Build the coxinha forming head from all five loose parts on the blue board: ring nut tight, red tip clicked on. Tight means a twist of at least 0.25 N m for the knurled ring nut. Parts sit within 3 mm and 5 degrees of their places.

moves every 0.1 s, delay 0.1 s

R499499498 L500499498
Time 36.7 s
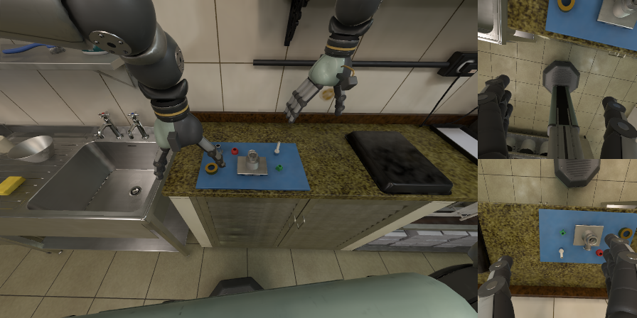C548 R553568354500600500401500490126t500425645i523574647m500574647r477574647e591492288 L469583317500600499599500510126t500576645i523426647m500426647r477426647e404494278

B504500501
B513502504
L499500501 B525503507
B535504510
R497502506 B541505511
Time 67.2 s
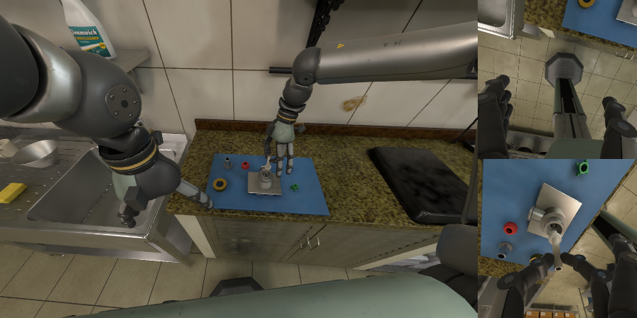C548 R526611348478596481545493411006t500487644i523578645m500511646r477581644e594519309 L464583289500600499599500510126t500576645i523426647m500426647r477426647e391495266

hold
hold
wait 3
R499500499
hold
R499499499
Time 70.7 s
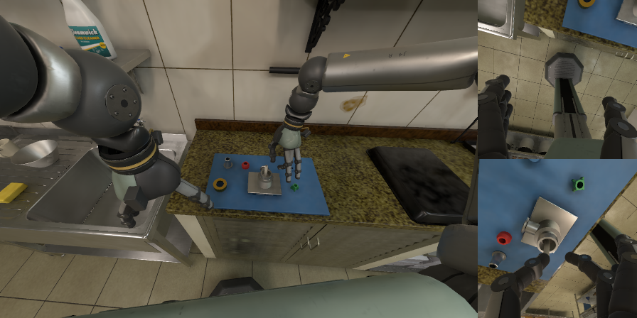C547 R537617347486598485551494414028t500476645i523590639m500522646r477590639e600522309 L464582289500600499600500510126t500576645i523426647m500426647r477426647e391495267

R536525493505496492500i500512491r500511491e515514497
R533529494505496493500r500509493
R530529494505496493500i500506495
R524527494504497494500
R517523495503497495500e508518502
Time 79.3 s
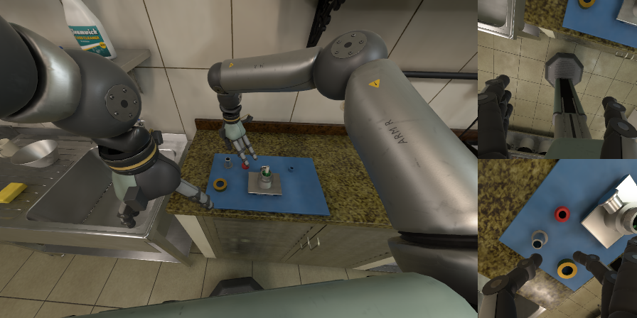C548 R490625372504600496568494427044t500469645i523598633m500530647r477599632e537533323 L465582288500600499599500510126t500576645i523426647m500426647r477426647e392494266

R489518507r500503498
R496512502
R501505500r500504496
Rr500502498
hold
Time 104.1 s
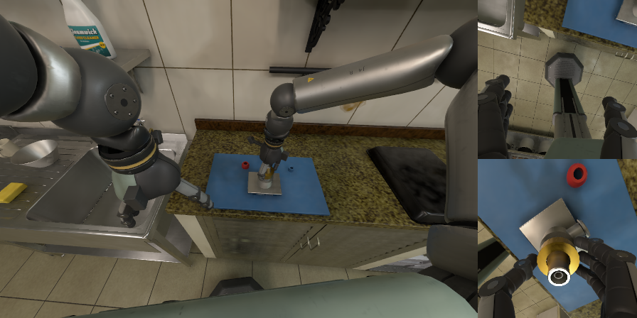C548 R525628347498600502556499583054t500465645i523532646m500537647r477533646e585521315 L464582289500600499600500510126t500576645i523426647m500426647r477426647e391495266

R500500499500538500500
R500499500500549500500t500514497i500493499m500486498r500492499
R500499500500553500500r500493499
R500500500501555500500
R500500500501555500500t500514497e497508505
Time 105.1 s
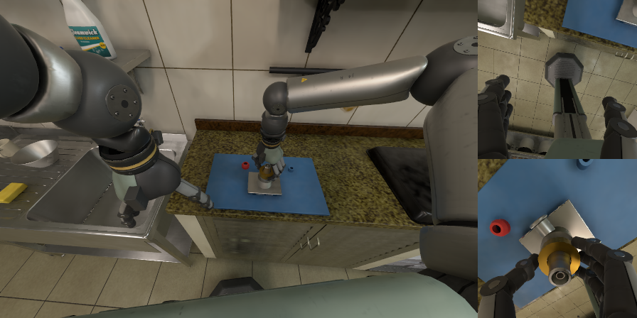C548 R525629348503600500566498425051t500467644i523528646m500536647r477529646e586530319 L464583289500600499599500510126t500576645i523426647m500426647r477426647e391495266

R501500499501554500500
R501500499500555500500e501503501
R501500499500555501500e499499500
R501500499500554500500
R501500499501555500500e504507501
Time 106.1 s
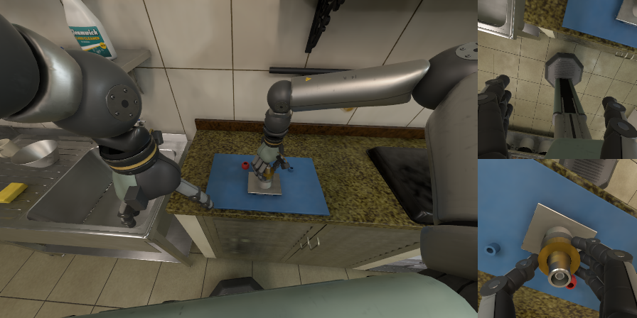C548 R526629348500600496403499474051t500467644i523528646m500536647r477529646e589533319 L464583289500600499599500510126t500576645i523426647m500426647r477426647e391495267

R501500498500555500500
R500500498500555500500e504506500
R500500498500554500500e504505500
R500500498501555500500e501498499
R500500498501555500500
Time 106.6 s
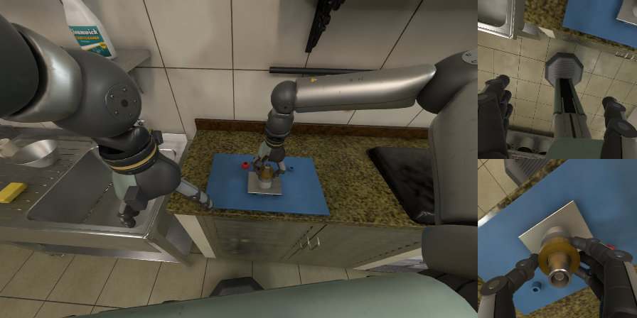C548 R526629348497600499428499569051t500467644i523528646m500536647r477529646e591533318 L464582289500600499600500510126t500576645i523426647m500426647r477426647e391495267

R500500498500550500500e501504501
R500500499500532500500
R501500499500512500500
hold
hold
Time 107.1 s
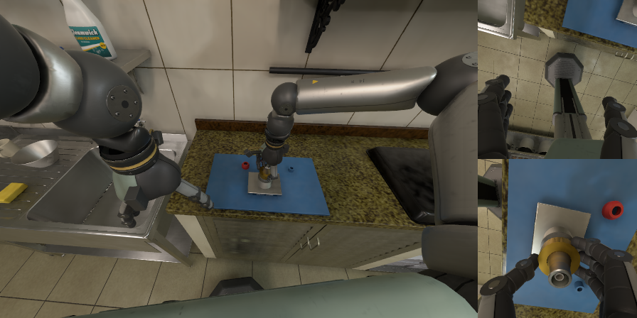C548 R525629347497600501479499598051t500467644i523528646m500536647r477529646e592534318 L464583289500600499599500510126t500576645i523426647m500426647r477426647e392495267

Rt500507499i500498500m500493500r500497500
R501499500500499500500t500501500i500499500m500499500r500500501
R501499500500498500500t500499500i500501500m500501500r500501500
R501500501500497500500
R500500501500488500500t500499500i500501500m500501500r500501500
R500499500500476500500i500502500m500502500r500502500
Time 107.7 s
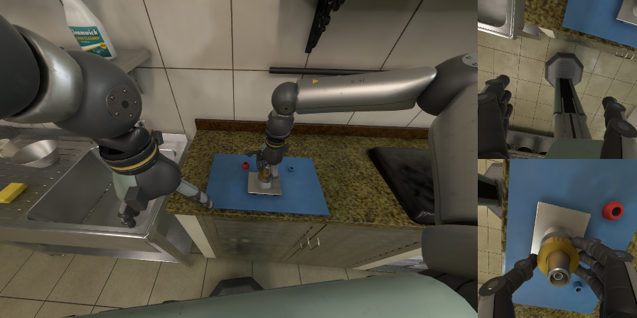C548 R525629348497600500470499595055t500464645i523529646m500537647r477530646e592534318 L464583289500600499600500510126t500576645i523426647m500426647r477426647e391495267

R500499499500462500500t500496500i500505500m500505500r500506500
R500499499500451500500t500493500i500510500m500507500r500510500e495490499
R500499500500447500500t500493500i500509500m500505500
R499499499500446500500t500496500i500507500m500502500
R499499499500445500500m500499500e490489500
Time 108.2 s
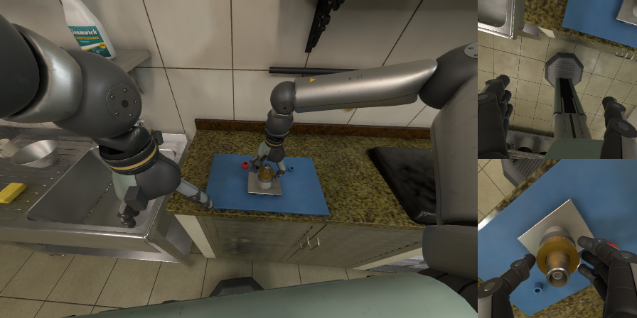C548 R525629348498600497408499539067t500458645i523539646m500543647r477539646e589530318 L464583289500600499600500510126t500576645i523426647m500426647r477426647e391495266

R500499499500445500500m500498500
R500498499501446500500
R500499498500446500500e489490500
R500499499500446500500
R500499499500445500500
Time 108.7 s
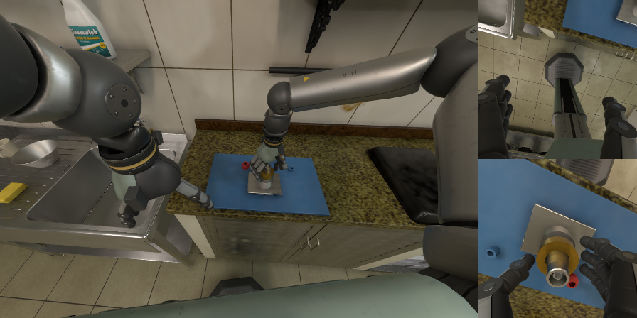C548 R525629348500600497418498443066t500458645i523540646m500541647r477540646e584524317 L464582289500600499599500510126t500576645i523426647m500426647r477426647e391495266

R500499498500445500500e494498501
R500499498500445499500
R500500499500445500500e496500501
R500499499500446500500e498501501
R500499498500446500500
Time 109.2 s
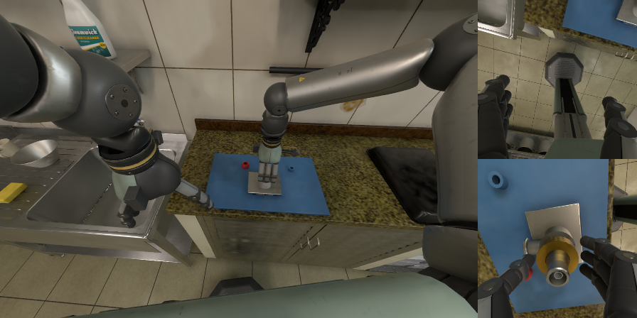C548 R525629348503600498507498400066t500458645i523540646m500541647r477540646e582522317 L464582289500600499600500510126t500576645i523426647m500426647r477426647e391495266

R500499499501446500500e501500500
R500499499501446500500
R501499498500446500500e500498499
R501499499500446499500e502503501
R500499499500446499500
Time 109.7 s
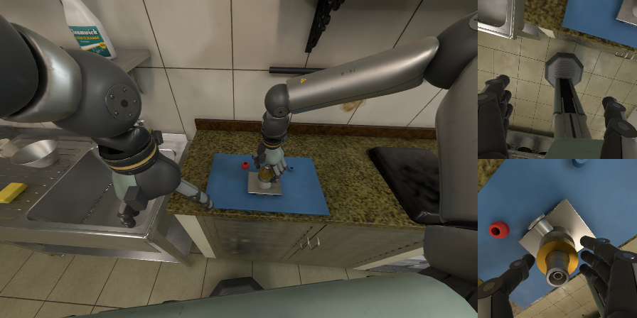C548 R525629348503600502588499453066t500458645i523540646m500541647r477540646e583522317 L464583289500600499599500510126t500576645i523426647m500426647r477426647e391495267

R500500499500446500500e503502500
R500500499500445500500e506502499
R501499498500445500500
R501499498500445500500e504504500
R500499499500445500500
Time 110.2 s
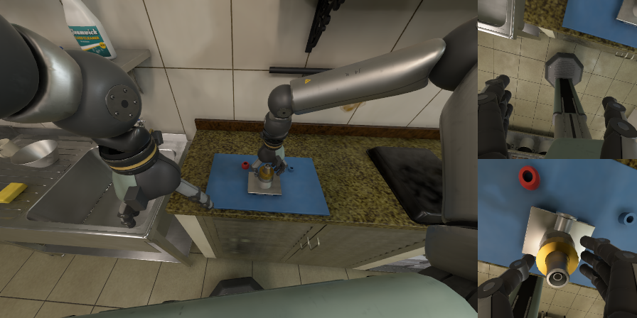C548 R525629348500600503586499551066t500458645i523540646m500541647r477540646e585522316 L464583289500600499600500510126t500576645i523426647m500426647r477426647e391495267

R500500499500450500500
R500499499500468500500
R500499499500488500500
hold
hold
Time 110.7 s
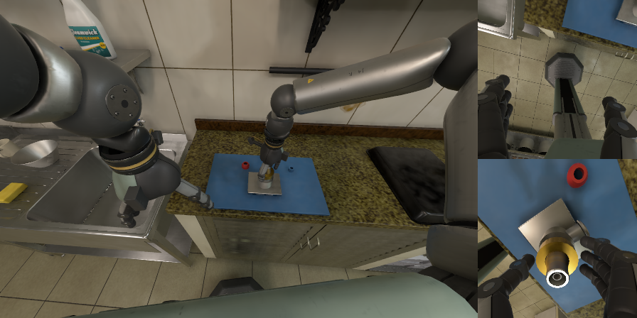C548 R525629348498600502552499585066t500458645i523540646m500541647r477540646e586521315 L464583289500600499599500510126t500576645i523426647m500426647r477426647e391495267

R500499498500501500500t500502500i500498500m500498499r500498500
Rt500505500i500495500m500495499r500495500
R500499498500501500500t500509500i500491500m500492500r500491500
R500499498t500511500i500489500m500490500r500490500
R499500498500501500500t500505500i500495500m500495500r500495500
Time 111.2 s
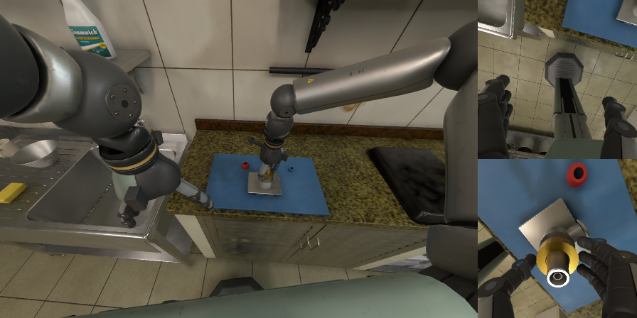C548 R525629348498600502553499585055t500464645i523533646m500536647r477533646e586521315 L464583289500600499600500510126t500576645i523426647m500426647r477426647e391495267

R499500498500503500500t500499500i500495500m500501500r500495500
R500500498500512500500t500505499i500499500m500496500r500499500
R500500498500524500500t500511498i500497499m500492499r500496499
R499499499500538500500t500516497i500495499m500489499r500495499
R499499500501549500500t500514497i500494499
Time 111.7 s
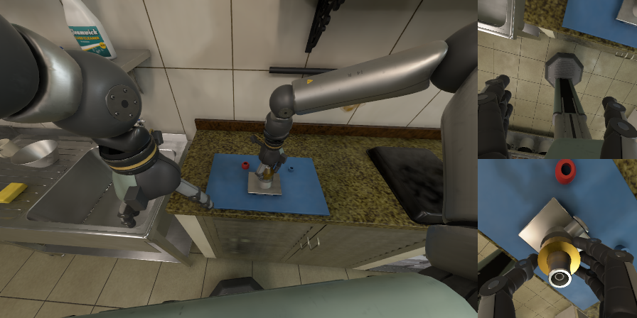C548 R525629347499600503579499562052t500467645i523529646m500537647r477529646e586523316 L464583289500600499600500510126t500576645i523426647m500426647r477426647e391495266

R500499500501554500500t500515497i500492499m500487498r500493499
R500499500500555500500
R500499500500555500500e497507504
R500499500500555500500m500487498
R501499500500554500500
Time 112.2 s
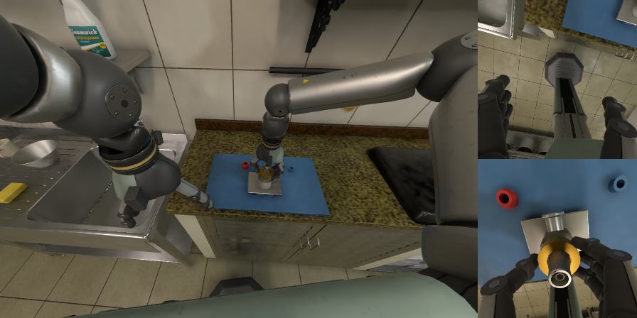C548 R525629348502600502594498466052t500467645i523527646m500536647r477528646e586528318 L464582289500600499600500510126t500576645i523426647m500426647r477426647e391495266

R501499499501555500500
R501499499501554500500e497506503
R501499499500555500500e496498501
R501499499500556500500
R501499499500554500500e500503501
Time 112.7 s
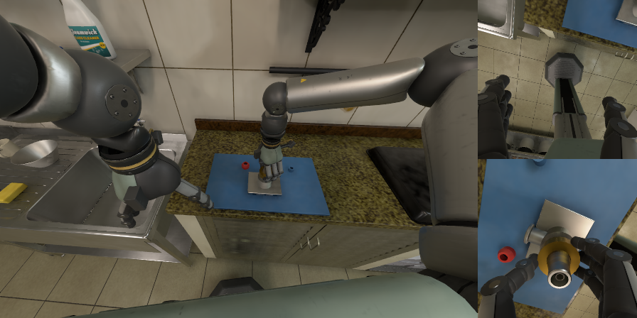C548 R525630348503600499521498402051t500467645i523527646m500536647r477527646e586531319 L464583289500600499599500510126t500576645i523426647m500426647r477426647e391495266

R501499499501555501500e499497499
R501499499501554500500
R501499498500555500500e504507501
R501500498500555500500e503500499
R501500498500554500500
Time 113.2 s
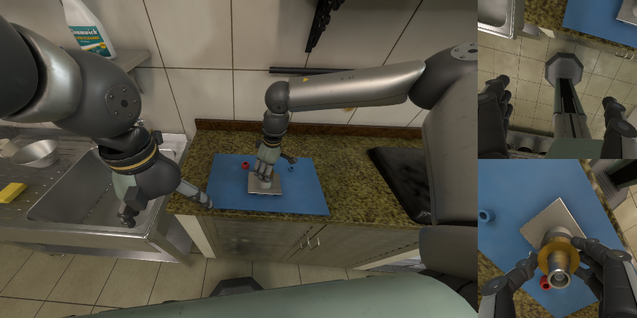C548 R526630348501600497427498431051t500467645i523527646m500536647r477527646e587531319 L464582289500600499600500510126t500576645i523426647m500426647r477426647e391495266

R501499498500555500500e505505500
R501500498500555500500e506506500
R501500498501554500500e503498498
R501499498501555500500
R500499497500555500500
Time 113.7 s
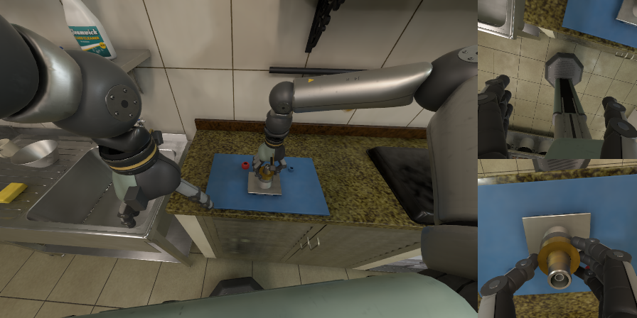C548 R526630348498600498403499525051t500467645i523527646m500536647r477528646e590533318 L464582289500600499600500510126t500576645i523426647m500426647r477426647e391495267

R500500498500555500500e505505500
R500500498500555500500e500496499
R500499498501554500500
R500499498501551500500e501505501
R500499498500533500500
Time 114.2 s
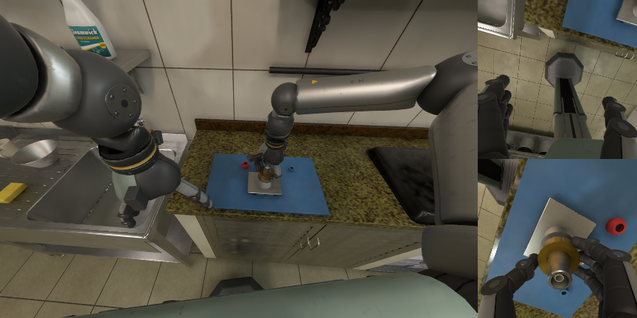C548 R526630348497600501469498595051t500467645i523527646m500536647r477528646e592534318 L464582289500600499600500510126t500576645i523426647m500426647r477426647e392495267

hold
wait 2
Rt500508498i500497499m500494499r500497499
R500499499t500499500i500499500m500499500r500499500
R500499500500499500500i500501500m500501500r500501500
R500499500500497500500
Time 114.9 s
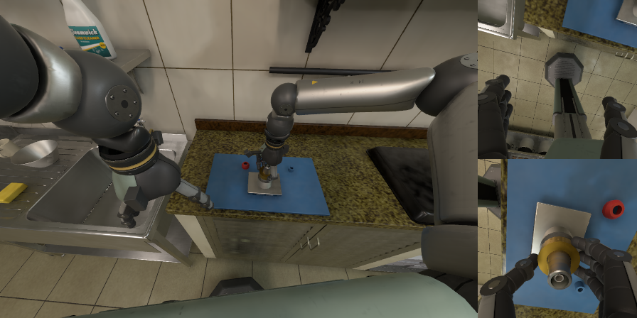C548 R525630348497600500478499598054t500465645i523528646m500537647r477528646e591535318 L464583289500600499600500510126t500576645i523426647m500426647r477426647e391495266

R500499500500488500500t500499500i500501500m500501500r500502500
R500499500500477500500i500502500m500502500r500502500
R500499500500464500500t500496500i500506500m500505500r500505500e498493499
R501500500500454500500t500493500i500511500m500508500r500511500
R500499499500448500500t500493500i500510500m500505500
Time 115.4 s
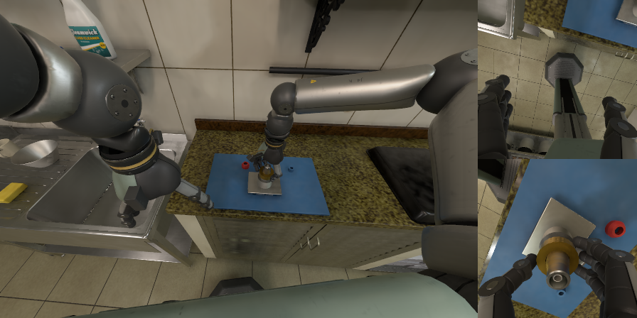C548 R525630348497600499433499574062t500461645i523533646m500541647r477533646e590532318 L464582289500600499600500510126t500576645i523426647m500426647r477426647e391495266

R499499498500447500500t500496500m500502500e492490500
R500499499500447500500t500499500m500499500
R500499499500447500500m500498500
R500499499500448500500m500497500e490490500
R499499499500448500500
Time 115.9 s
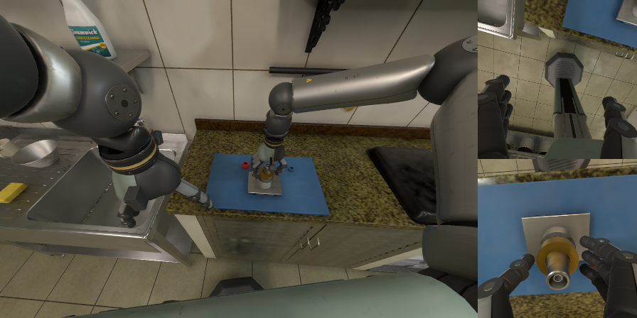C548 R525630348499600497401498485067t500458645i523540646m500542647r477540646e586527318 L464582289500600499600500510126t500576645i523426647m500426647r477426647e391495266

R500499499500448500500
R500499499500447500500e489489499
R500499498500448499500e491493500
R500499498500447500500
R500499498500447500500
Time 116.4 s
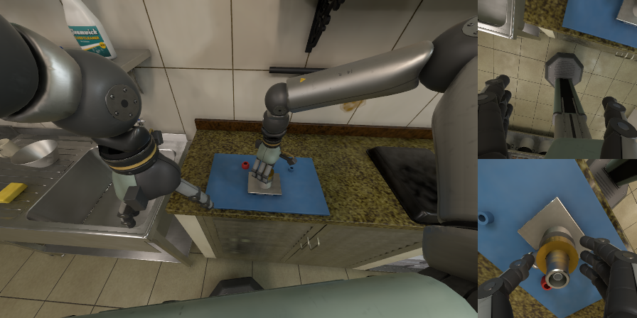C548 R525630348502600497457498410066t500458645i523540646m500541647r477540646e582523317 L464582289500600499600500510126t500576645i523426647m500426647r477426647e391495266

R500499499500448500500e499502502
R500499499500448500500
R501500499500447500500e499500500
R501499499501448500500e501502500
R500499498500447500500
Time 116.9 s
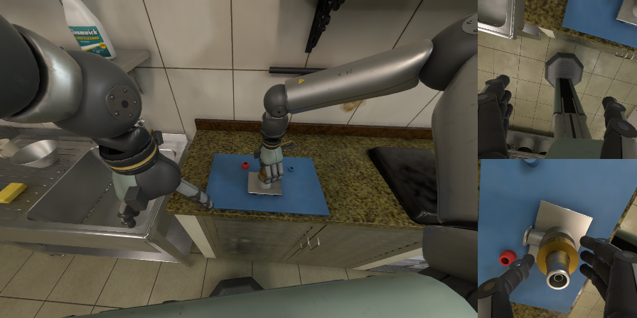C548 R525630348503600500551499414066t500458645i523540646m500541647r477540646e582522317 L464582289500600499600500510126t500576645i523426647m500426647r477426647e391495266

R500499498500447500500
R500499499500448499500e503501500
R500499499501448500500
R500500499500448500500e504503500
R501499499500447500500e504503500
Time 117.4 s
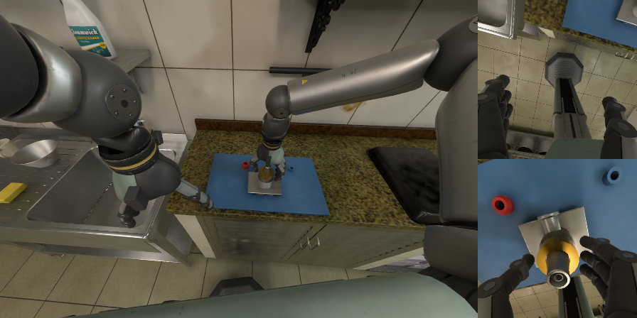C548 R525630348502600503600499493066t500458645i523540646m500541647r477540646e584522316 L464582289500600499600500510126t500576645i523426647m500426647r477426647e391495266

R500499499500450500500
R501499498500468500500
R500499498
R500499499
hold
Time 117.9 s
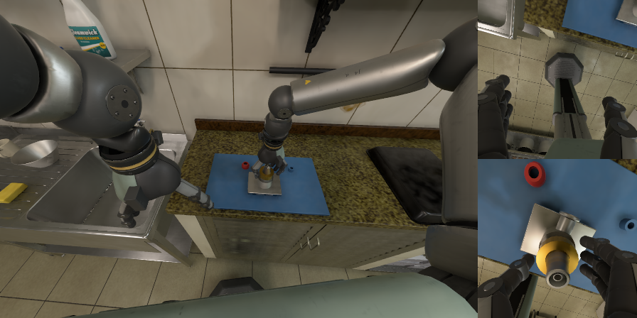C548 R525630348500600503592499540066t500458645i523540646m500541647r477540646e585522316 L464583289500600499599500510126t500576645i523426647m500426647r477426647e391495267

Rt500502500i500498500m500498500r500498500
Rt500505500i500495500m500495500r500495500
R499499498t500508500i500491500m500492500r500491500
R499499498500501500500t500511500i500489500m500489500r500489500
Rt500502499i500499500m500499499r500499500
R499499498500501500500t500506499i500499500m500496499r500499500
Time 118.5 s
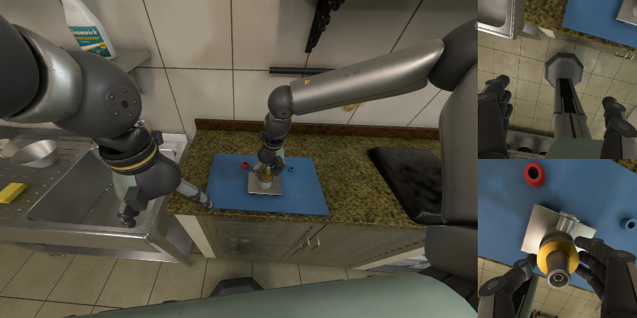C548 R525630348500600503592499539055t500464645i523531647m500536647r477531646e584522316 L464583289500600499600500510126t500576645i523426647m500426647r477426647e391495267

R499499498500503500500t500513497i500497499m500492498r500497499
R499499499501512500500t500518495i500493498m500488498r500493498
R500499499501524500500t500516496r500494499
R500499500500538500500t500519495i500492499m500482497r500491499
R500499500500549500500m500481497
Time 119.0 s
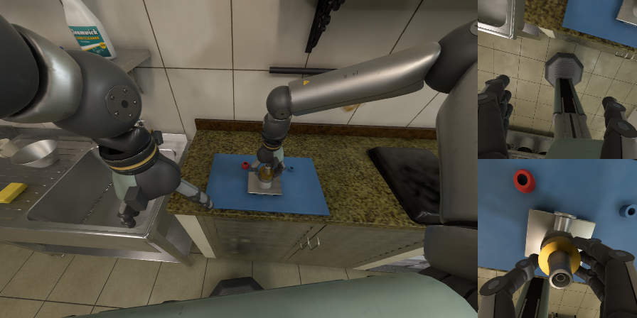C548 R525630348501600503600498506053t500467644i523528645m500537647r477529646e584524317 L464583289500600499600500510126t500576645i523426647m500426647r477426647e391495267

R500499500500554500500
R501499500500555501500e499509504
R501499500500555501500
R501499499501554500500
R501499499501555500500
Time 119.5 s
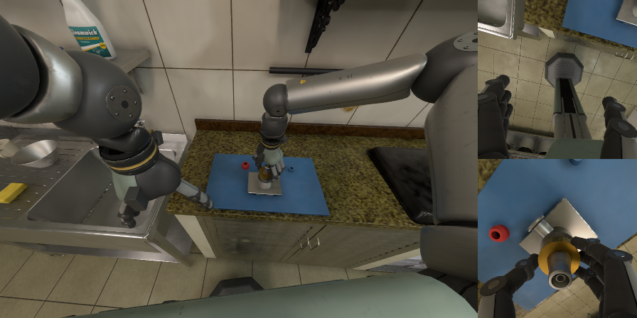C548 R525630348503600500558498418052t500467644i523527646m500537647r477528646e585530319 L464583289500600499599500510126t500576645i523426647m500426647r477426647e391495267

R501499499500554500500e502508502
R501499499500555500500e498499500
R501499499501555500500e499499500
R501499499501555500500
R501499499501555501500e503503500
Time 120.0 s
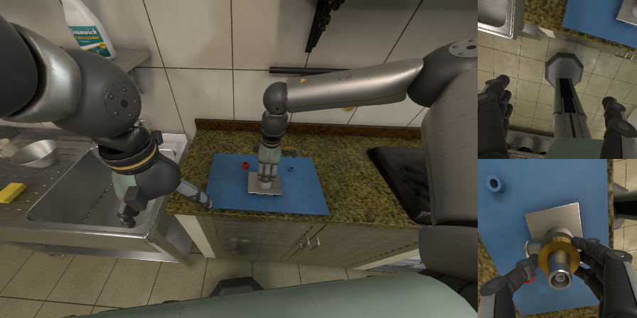C548 R526630348502600497462499408052t500467644i523527646m500537647r477528646e586532319 L464583289500600499599500510126t500576645i523426647m500426647r477426647e391495266

R501499499501555501500e502500499
R501499498500554500500
R501500498500555500500e505507500
R500500499501554500500e502500499
R500499501501548500500i500499500m500484497r500490498e502499499
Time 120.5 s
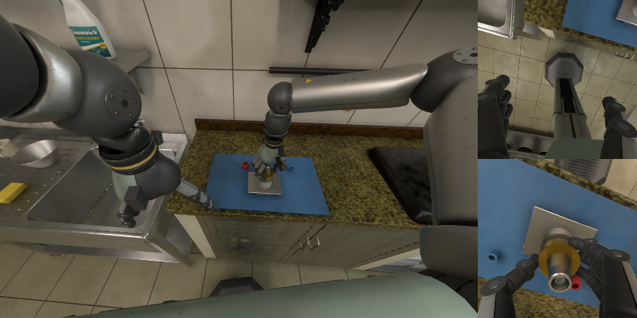C547 R526630348499600497402499482051t500467644i523522645m500536647r477531647e589533319 L464582289500600499600500510126t500576645i523426647m500426647r477426647e391495267

R500499503501541500500i500503501r500487497
R501500503500538500500e503505500
R501500501500537500500i500500499m500483497
R501500500501537500500i500496499r500490498e503504500
R500500497500537500500i500492498r500494499e501497499
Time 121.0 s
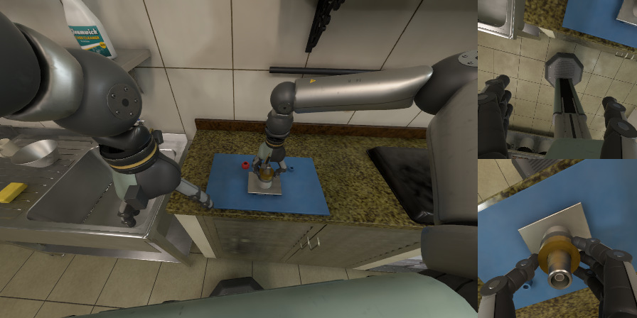C548 R526630348498600498413499549051t500468644i523529646m500536647r477525645e591534318 L464583289500600499599500510126t500576645i523426647m500426647r477426647e391495266

R499499496500537500500r500498500
R498499496500534500500e501501500
R499499498500523500500
Rt500518496i500495499r500492498
R502500500
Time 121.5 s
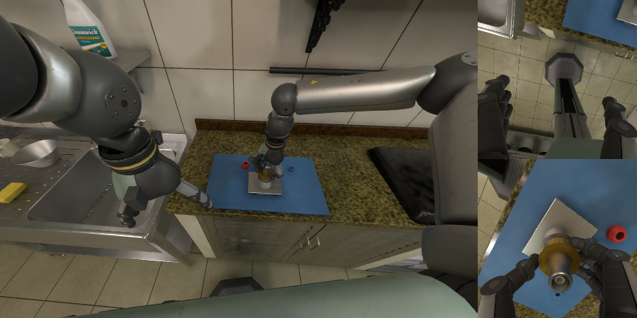C547 R526630347497600499443499582050t500468644i523525646m500536647r477529646e592534318 L465582289500600499600500510126t500576645i523426647m500426647r477426647e392495267

hold
Rt500516496i500498499m500486497r500495499
Rt500509500i500505501m500491500r500502502
Rt500491505i500521504m500508503r500524505
Rt500469504i500530504m500527502r500555495
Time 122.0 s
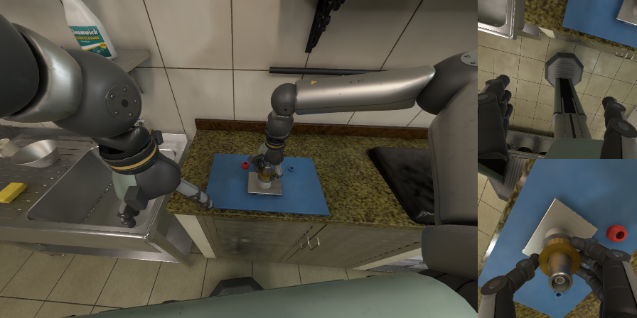C548 R526630347497600499443499582053t500467646i523531648m500538648r477535649e591534318 L464582289500600499599500510126t500576645i523426647m500426647r477426647e392495267

Rt500461500i500542499m500534499r500565483
Rt500465497m500526498r500548480
Rm500515497
Rt500489497i500508498m500507498r500510492
Rt500495498i500503499
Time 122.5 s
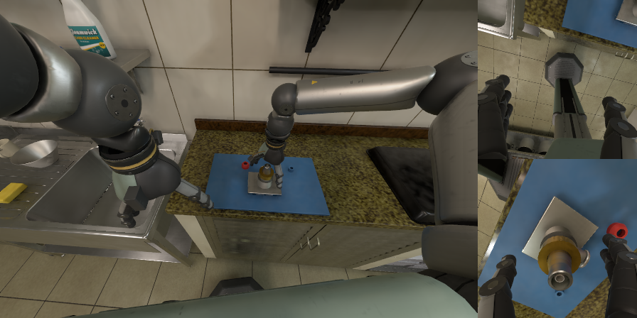C548 R526630347497600499444499583126t500427646i523573647m500572647r477600631e591534318 L464582289500600499599500510126t500576645i523426647m500426647r477426647e391495266

R500498499t500499499i500499500m500500499
R500492499t500504499i500494500m500496500
R500484499t500507499i500491500m500492500
R499471500501498500500t500510500i500490500m500490500e497475492
R497462502500496500500t500510499i500490499m500489499e494467490
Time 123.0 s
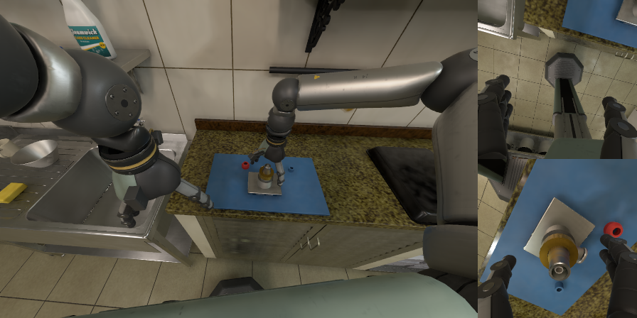C548 R526623347497600500443499582115t500433645i523564647m500565647r477603629e591529316 L464582288500600499599500510126t500576645i523426647m500426647r477426647e391495266

R492465509500491500500t500509500i500490500m500490500
R487476516500486499500t500507500i500489500m500490500
R484487523500483499500t500506500i500489500m500489500
R481495527500482499500t500506500i500489500m500489500
R481503527501483499500t500507500i500489500m500489500
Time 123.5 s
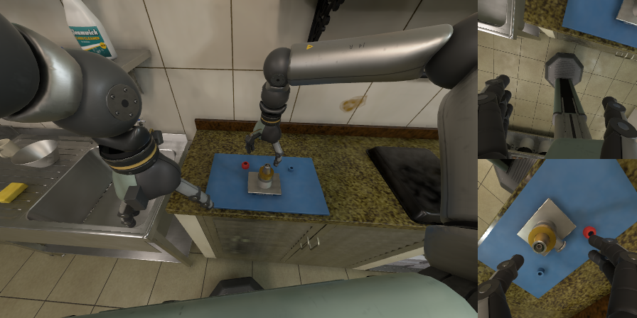C548 R519612358498600499424499565088t500443646i523548647m500549647r477603629e580521317 L464583289500600499600500510126t500576645i523426647m500426647r477426647e391495267

R481508526501483499500t500508500i500489500m500489500
R482516525501483500500t500509500i500495500m500490500
R482523525501483500500t500509500i500495500m500495500
R485533522501485499500t500510499i500496500m500496500
R488539517501487499500t500510499m500498500
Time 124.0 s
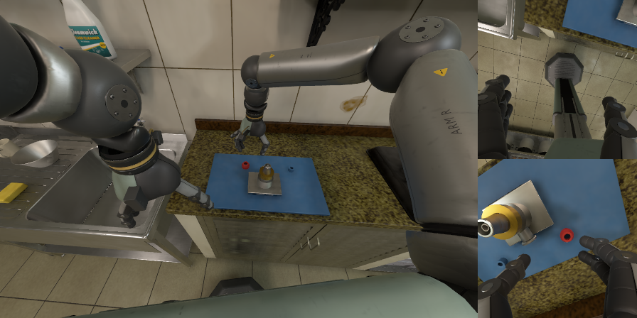C548 R509623372500600499408500539066t500454645i523538647m500538647r477603629e562528323 L464582289500600499599500510126t500576645i523426647m500426647r477426647e392495266

R492538510501490500500t500499500i500499500
R497533505501493500500t500506499i500493499m500493499r500498502
R500523501501496500500t500502500i500499500m500499500r500500499
R501514499t500505500m500501500
R501505499
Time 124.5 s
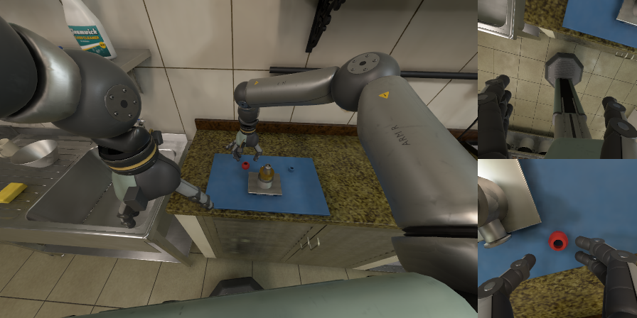C548 R506639375500600499404500528056t500460645i523534647m500534647r477600631e556537326 L464582288500600499599500510126t500576645i523426647m500426647r477426647e391495266

Rr500504496
Rr500504496
hold
R500500498t500502500i500498500m500498500r500503497
R500505498t500501500i500499500m500499500
R500510499t500506499i500495499m500495499r500502498
R500512499501499500500t500501500i500498500m500499500r500504497
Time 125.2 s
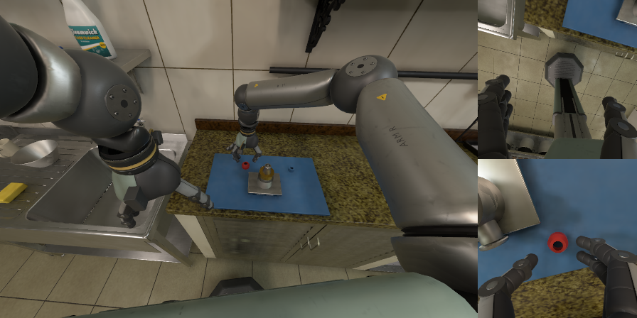C548 R506641375500600499404500528054t500463645i523534647m500535647r477599632e556539327 L464582288500600499599500510126t500576645i523426647m500426647r477426647e392495266

R500513499t500502500i500498500m500498500
R500513498t500509498i500493499m500493499r500502498
R500511498t500501500i500499500m500499500r500502498
R501508499i500501500
R501507499
